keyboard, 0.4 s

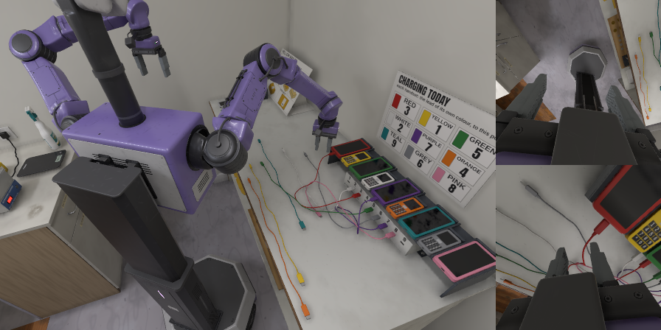R 265 683 827, 0 100 -1, 92 0 -39, 36. L -383 341 928, 0 100 0, 95 0 -33, 94. Base. Camera 828, -6 67 74, 100 9 0

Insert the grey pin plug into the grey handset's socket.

R> a24 f22 w79 q16
